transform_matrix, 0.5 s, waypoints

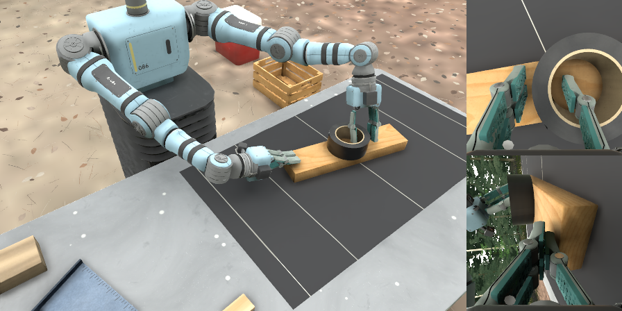R 553 175 53, 14 95 -27, -4 -27 -96, 0. L 615 393 74, 39 -15 -91, -40 -92 -2, 45. Camera 1080 -362 772, -61 39 -69, 56 83 -2
right matrix: 0.989 -0.037 0.140 0.553 -0.145 -0.267 0.953 0.175 0.002 -0.963 -0.269 0.053; gripper: 0.000
left matrix: 0.833 -0.396 0.387 0.615 -0.367 -0.918 -0.150 0.393 0.415 -0.017 -0.910 0.074; gripper: 0.045

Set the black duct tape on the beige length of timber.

right matrix: 0.988 -0.048 0.146 0.555 -0.154 -0.288 0.945 0.148 -0.004 -0.957 -0.292 0.069; gripper: 0.020
left matrix: 0.813 -0.393 0.430 0.605 -0.374 -0.918 -0.131 0.418 0.446 -0.054 -0.893 0.137; gripper: 0.079
